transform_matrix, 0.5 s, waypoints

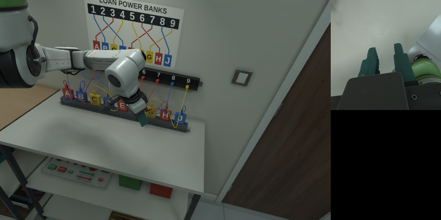R 576 -228 1105, 28 -23 -93, -67 -74 -1, 27. Base. Camera 53 -379 1549, 81 10 -58, 21 -97 13
matrix: 0.691 -0.668 0.277 0.576 -0.626 -0.744 -0.233 -0.228 0.362 -0.012 -0.932 1.105; gripper: 0.027
base: 0.000 0.000 0.000

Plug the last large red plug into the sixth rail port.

matrix: 0.667 -0.696 0.265 0.558 -0.652 -0.718 -0.244 -0.238 0.360 -0.010 -0.933 1.101
